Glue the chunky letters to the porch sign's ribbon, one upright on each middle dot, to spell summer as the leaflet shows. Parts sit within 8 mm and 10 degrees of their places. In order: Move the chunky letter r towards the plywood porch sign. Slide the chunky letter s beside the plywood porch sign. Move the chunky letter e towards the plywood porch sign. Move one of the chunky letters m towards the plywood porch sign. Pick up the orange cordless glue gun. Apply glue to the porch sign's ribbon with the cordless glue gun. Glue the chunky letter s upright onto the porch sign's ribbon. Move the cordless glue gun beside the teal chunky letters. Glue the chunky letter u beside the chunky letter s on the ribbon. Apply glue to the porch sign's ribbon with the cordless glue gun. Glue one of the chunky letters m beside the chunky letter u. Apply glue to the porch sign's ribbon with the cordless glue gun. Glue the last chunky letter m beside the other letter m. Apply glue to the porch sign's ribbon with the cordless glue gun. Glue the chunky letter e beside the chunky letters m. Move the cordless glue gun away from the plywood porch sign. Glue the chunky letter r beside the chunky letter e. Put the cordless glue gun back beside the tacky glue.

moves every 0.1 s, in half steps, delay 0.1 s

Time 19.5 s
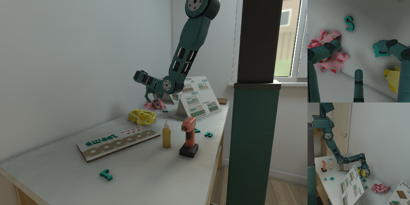C510 R504546511525589537428543445075t500454652i540523652m460523652e522511430

R594524542470484449500
R590522535471486453500
R574518528477488462500
R553514519482492473500
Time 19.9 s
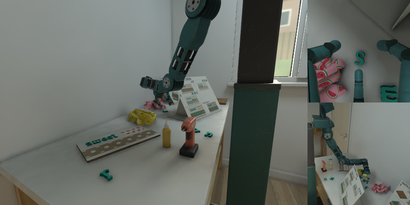C510 R525551518552582522452550428075t500454652i540523652m460523652e524509438

R526506508491496486500
R509502502
R502500500
hold
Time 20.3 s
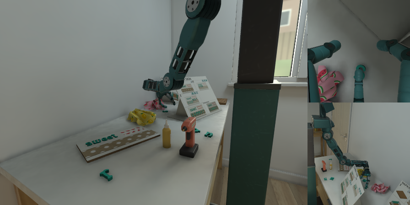C510 R530552520559578519459550424075t500454652i540523652m460523652e524508440

R500502500
R500512502
R500522502
R502526502
R500526500
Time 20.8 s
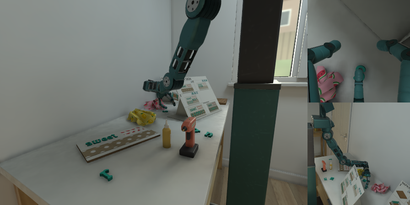C510 R530555520559578519459550424075t500454652i540523652m460523652e524507441

R500522500
R500518500
R500510500
Rm497502501
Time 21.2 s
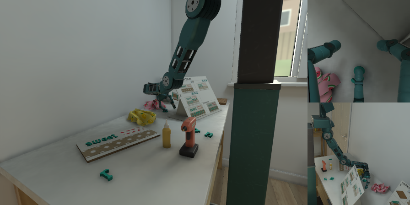C510 R530559520559578519458550424073t500454652i540523652m463521651e524507442

hold
Rm494503501
Rm494504502
R500504498496496501500m493504502
R497506495490492502500m492505502
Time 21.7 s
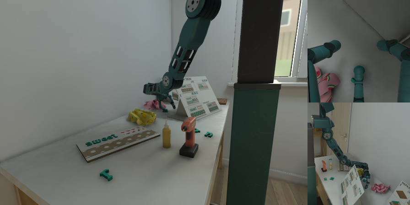C510 R530559520558579519459549423073t500454652i540523652m464521652e524507441

R491506490485486505500
R488508484481480508500m490506501
R483508481478476511500m489506501
R481508478478472511500m489507501
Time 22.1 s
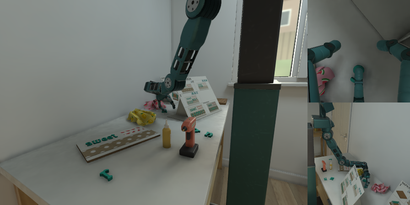C510 R528559518552583517465540415072t500454652i540523652m464521652e526509439

R480508474477472509500m488507502
R479510472479472509500m488507502
R480504474483474508500m499500500
R483504469485476507500m502499499
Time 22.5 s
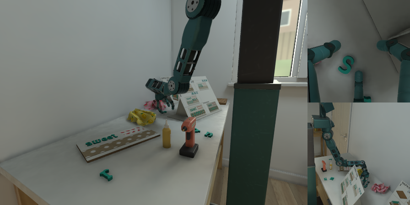C510 R524561513543589514481524405079t500454652i540523652m455526653e530512433

R486504466487476505500m503498499
R488504466489478505500m503498499
R490502465490480502500m503498500
R492502463492482502500
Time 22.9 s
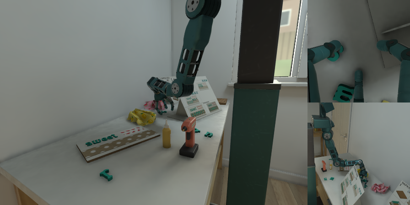C510 R520561505537592513498514401076t500454652i540523652m459524652e534516425

R496502462492482502500
R499500461494484499500
R501500461496486499500
R501500461496486499500
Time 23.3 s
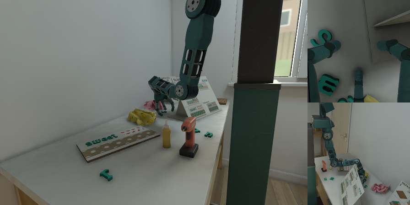C510 R520562497536593513510510401075t500454652i540523652m460523652e538518418

R506500462495486497500
R506500462497488495500
R505500460497490495500
R503500460499490494500
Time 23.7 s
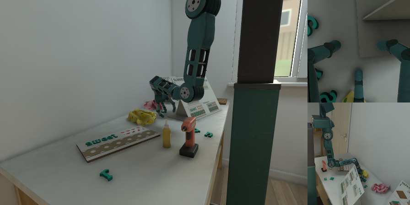C510 R521562489537592514519507402075t500454652i540523652m460523652e542519411

R501500459499492494500
R499500459498492492500
R497498458498492492500
R495498458498492492500
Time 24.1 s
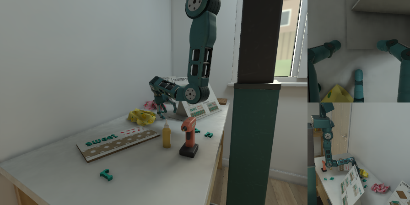C510 R521561480541590516526506404075t500454652i540523652m460523652e546520406

R495500458498492492500
R493498459500494492500
R492498457500494490500
R490500457498494490500
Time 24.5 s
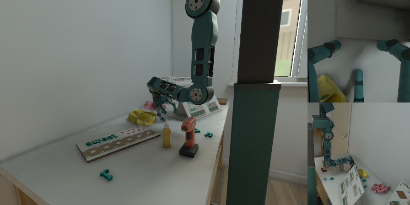C510 R519561472545588518530504405075t500454652i540523652m460523652e549520403

R490500457498494490500
R492500457500496490500
R492498457500496490500
R492500457498494490500
